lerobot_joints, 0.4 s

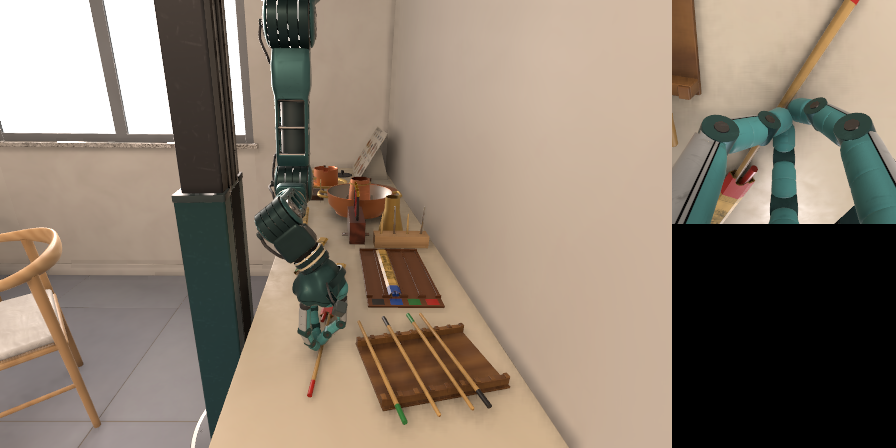R joints 94 -2 100 39 -90 101, 127 -302 23, -1 -1 -100, -98 21 0, 1, tips 0 -2 150, 11 6 155, -11 6 155. Torso joints 761. Base. Camera 107 -855 460, 8 93 -35, 100 -8 1
{"j1.pos": 94.1, "j2.pos": -2.4, "j3.pos": 100.2, "j4.pos": 39.2, "j5.pos": -90.2, "j6.pos": 101.0, "grip.pos": 1, "thumb_x.pos": 0.0, "thumb_y.pos": -1.6, "thumb_z.pos": 149.7, "index_x.pos": 10.9, "index_y.pos": 6.3, "index_z.pos": 154.9, "middle_x.pos": -10.9, "middle_y.pos": 6.3, "middle_z.pos": 154.8, "t1.pos": 761.1, "forward.pos": 0.0, "left.pos": 0.0, "turn_left.pos": 0.0}

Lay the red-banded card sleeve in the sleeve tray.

{"j1.pos": 94.1, "j2.pos": -2.4, "j3.pos": 100.2, "j4.pos": 39.2, "j5.pos": -90.2, "j6.pos": 101.0, "grip.pos": 17, "thumb_x.pos": 0.0, "thumb_y.pos": -19.8, "thumb_z.pos": 152.2, "index_x.pos": 19.1, "index_y.pos": 11.0, "index_z.pos": 152.8, "middle_x.pos": -19.1, "middle_y.pos": 11.0, "middle_z.pos": 152.7, "t1.pos": 761.2, "forward.pos": -0.1, "left.pos": 0.0, "turn_left.pos": 0.0}
